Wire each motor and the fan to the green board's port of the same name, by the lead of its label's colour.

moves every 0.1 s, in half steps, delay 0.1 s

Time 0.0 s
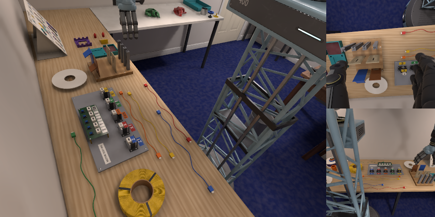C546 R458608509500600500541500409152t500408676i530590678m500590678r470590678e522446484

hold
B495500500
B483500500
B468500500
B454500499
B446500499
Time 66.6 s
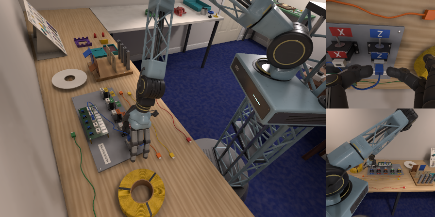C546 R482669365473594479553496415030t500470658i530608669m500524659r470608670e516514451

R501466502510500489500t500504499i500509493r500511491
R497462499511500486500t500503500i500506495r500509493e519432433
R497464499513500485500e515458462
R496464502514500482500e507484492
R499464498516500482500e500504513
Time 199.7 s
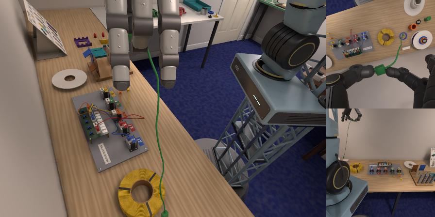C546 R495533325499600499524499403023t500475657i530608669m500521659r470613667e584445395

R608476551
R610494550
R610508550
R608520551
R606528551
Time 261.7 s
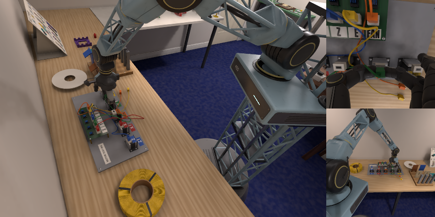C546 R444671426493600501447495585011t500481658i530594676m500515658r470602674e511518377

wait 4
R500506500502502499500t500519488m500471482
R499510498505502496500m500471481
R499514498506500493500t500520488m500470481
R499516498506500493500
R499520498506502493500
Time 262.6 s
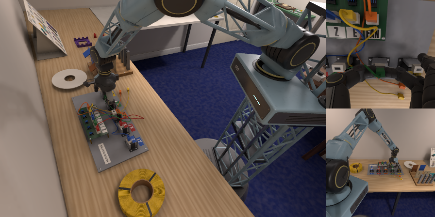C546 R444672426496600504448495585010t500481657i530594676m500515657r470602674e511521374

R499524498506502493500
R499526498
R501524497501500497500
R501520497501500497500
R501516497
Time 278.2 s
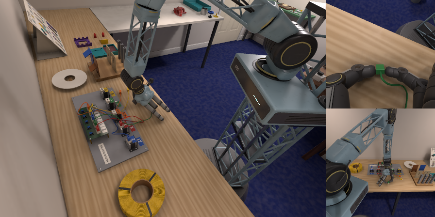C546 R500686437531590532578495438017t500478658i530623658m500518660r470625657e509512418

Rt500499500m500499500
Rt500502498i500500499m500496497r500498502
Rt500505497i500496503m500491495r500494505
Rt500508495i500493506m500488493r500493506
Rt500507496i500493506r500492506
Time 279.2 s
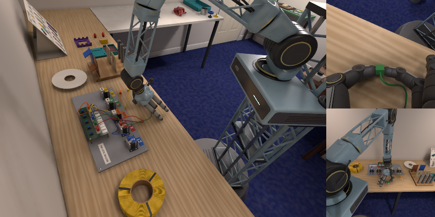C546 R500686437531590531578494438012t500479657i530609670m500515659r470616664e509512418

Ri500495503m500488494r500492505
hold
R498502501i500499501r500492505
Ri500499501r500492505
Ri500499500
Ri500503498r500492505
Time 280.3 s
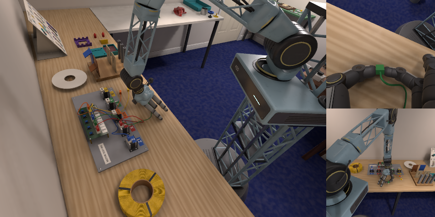C546 R500686436532590530578493438012t500479657i530604673m500515659r470612666e509512419

R478462491500502504500i500502498r500492505
R464448490493508508500i500503498r500492505
R446438494486514513500r500491504
R433434499482518518500t500506497
R423434501478520519500
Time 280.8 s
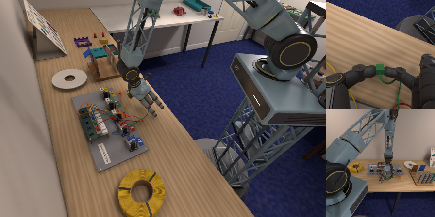C546 R492675434528593525575495434012t500480657i530603673m500515660r470600674e514503424

R417442497478522519500r500498501
R413452495481522520500
R412464486484520517500t500507497
R408476479487518515500e501508521
R406486478491516513500
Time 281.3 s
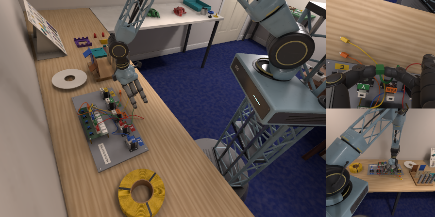C546 R471661433514599505563495422012t500479657i530605672m500515660r470595676e522495440

R407496476492514511500
R416506476492514511500
R429520481494512510500
R448532485496508506500
R473538489
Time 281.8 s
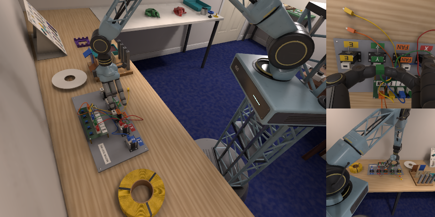C546 R448661427505600497553495415012t500480658i530605672m500515660r470595676e518503441

R488534494499500503500
R497520499
R500508500
R502504499
R502502499501500502500
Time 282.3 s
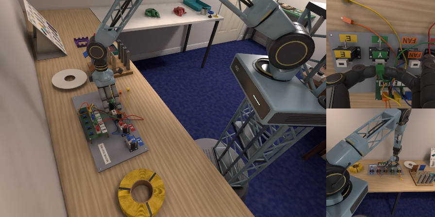C546 R444668426504600496552495414012t500480658i530605672m500515660r470595676e514510441

hold
hold
hold
R499502498500502500500t500509496i500504497m500486493r500501500
R499506498t500514492m500478487r500503499
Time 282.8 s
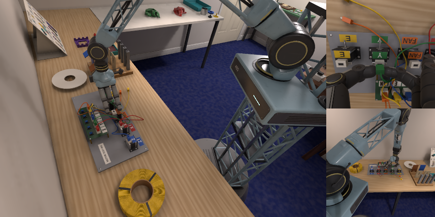C546 R444668426503600496552495414012t500480658i530605672m500515660r470595676e514510440

R499508498t500516491m500475484r500501499
R500508500t500516491i500504497r500499500
Ri500504497
hold
Ri500505497
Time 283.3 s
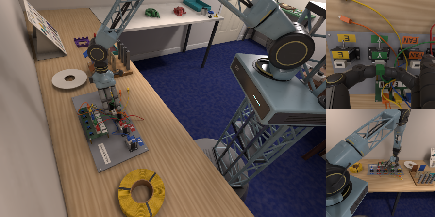C546 R444670425503600496551495414011t500480657i530603674m500515659r470596676e514511440

hold
hold
R501500502499500498500
R501498502501500497500
R501500502501500497500
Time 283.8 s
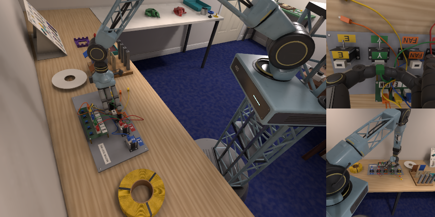C546 R444669425504600496551495414011t500480657i530608671m500515659r470595676e514511440

R502502499501500497500
R501506502
hold
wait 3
R501508502t500518490m500473483r500499501
R501512502502500499500m500472482
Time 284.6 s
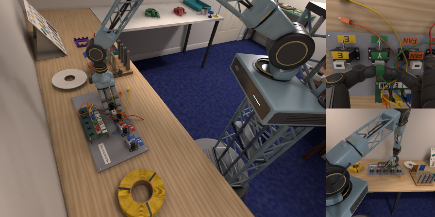C546 R444670425505600497551494414011t500480657i530608670m500515659r470595676e513512440

R501516502503500496500
R501520502
R501524502501500497500
R502524499501498497500
R502526499
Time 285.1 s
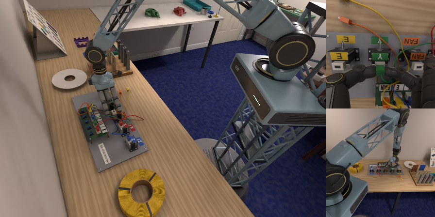C546 R444672425507600498551495414011t500481657i530608670m500515659r470595676e512514439

R502526499501500497500
R502524499501500497500
R502520499
R502514499
R502508499
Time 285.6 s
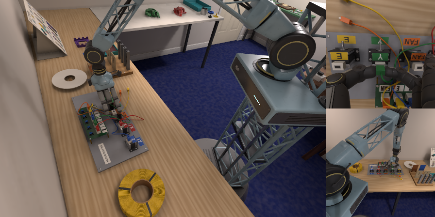C546 R443672425508600499551495414011t500481656i530608670m500516658r470595676e511514438

R502508499
R502508499
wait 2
R502504499t500515492i500502499m500474485r500503498
R502500499t500506497i500505496m500488494r500514492
Rt500495500i500513490m500504500r500522487
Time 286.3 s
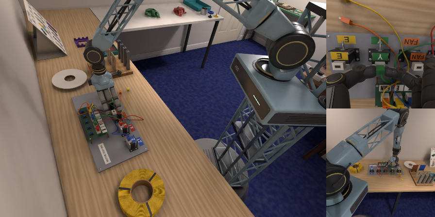C546 R444671425508600499551495414011t500481657i530608670m500515658r470596676e512514438

Rt500492501m500510501r500522486
R500502500t500491501i500512490m500512501r500518487
R498500501i500506495m500511502
R497494499t500497501i500505496m500508502r500506495
R499488498
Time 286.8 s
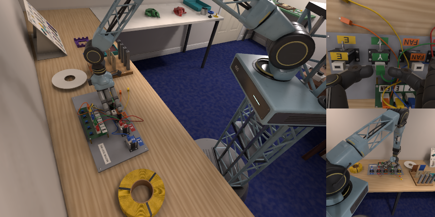C546 R444672426509600499551495414031t500472657i530618663m500527660r470623658e512514438

R499480498i500505496
R500470500t500501500i500504496m500501500
R500456500502500504500
R502444499501500506500i500503497m500497500
R502436499500500509500i500505496m500496499
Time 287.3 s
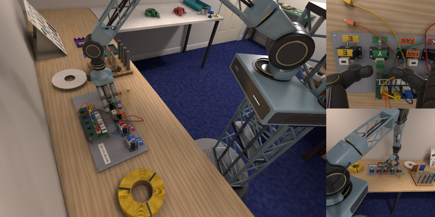C546 R443664425507600500551496414034t500472658i530621660m500530661r470624657e514509438

R501434502500500509500
R501446502502500508500i500503497
R500464500m500499500
R499484498501500502500
hold
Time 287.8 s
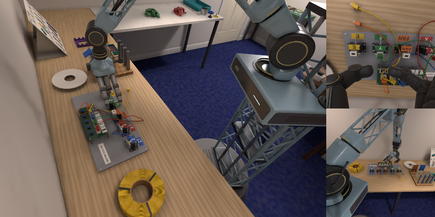C546 R443650425500600500552500414030t500472658i530625656m500526660r470624657e521497437

hold
hold
R504500509500512500500
R512500521500526500500
R521500534498546501500
R527500547498560501500
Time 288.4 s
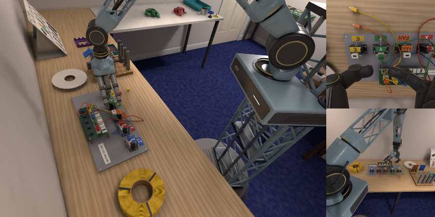C546 R444650427500600500544500410030t500472658i530625656m500526660r470624657e521495437

R529498553497568499500
R530500554497570499500e510484498
R530502554499570498500e508486494
R528504551500570500500
R528506551500570500500
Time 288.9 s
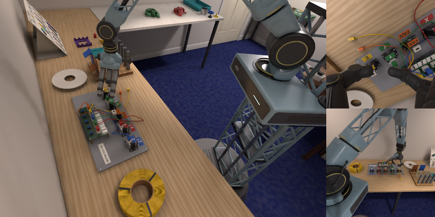C546 R452651440500600498486498401030t500472658i530625656m500526660r470624657e524491437

R528510549498570501500
R527512547498570501500
R526516545500570500500
R524520542500570500500
R521524539500570500500
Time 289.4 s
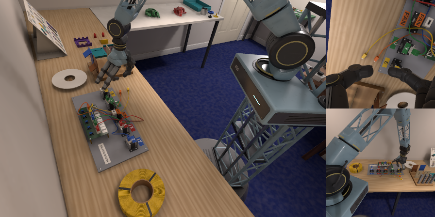C546 R459653453498600498429497430030t500472658i530625656m500526660r470624657e525490437

R520530537501570502500
R518534533501570502500
R515544526499568503500
R513552523499564503500
R510560517501552502500
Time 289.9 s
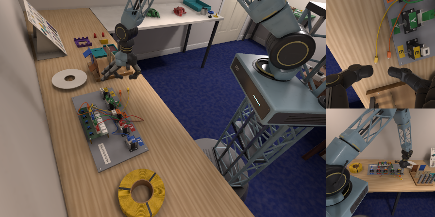C546 R464662462496600499401495487030t500472658i530625656m500526660r470624657e522494436

R506562508503538501500
R504550503500520500500
R501534502500508500500
R501514502
hold
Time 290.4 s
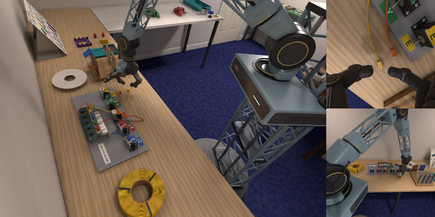C546 R465676465495600501402495517030t500472658i530625656m500526660r470624657e516505436

hold
hold
R501500502
hold
hold
hold
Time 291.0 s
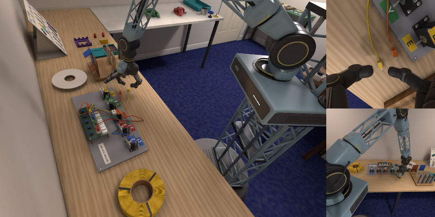C546 R465676464495600501402495517030t500472658i530625656m500526660r470624657e516505436

hold
R499508503
R500518504501500502500
R500532504502502504500
R500540504500504504500
R500540504
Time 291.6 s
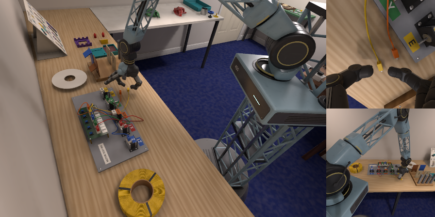C546 R465680465494600501402494518030t500472658i530625656m500526660r470624657e515507438

R501534506501502502500
R501528502
R500522500
R500514500
R500508500
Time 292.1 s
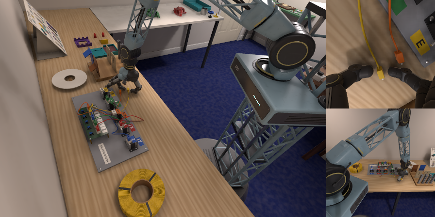C546 R465688466493600502402493519030t500473657i530625656m500526660r470624657e512514441

R500508500
hold
Rt500499502
hold
Rt500500502m500498500
R500506500t500503501m500495500
R499504498
R499504498t500503501m500495500
Rt500503501m500495500
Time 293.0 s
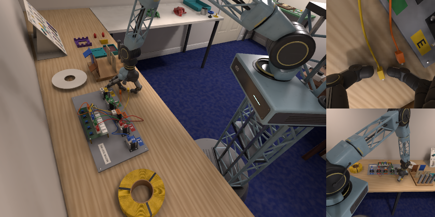C546 R465688466493600502402493519024t500474657i530625656m500522660r470624657e512514440

Rm500495500
Rt500503501m500495500
Rt500503501m500495500
Rt500503501m500495500
Rt500504501m500495500
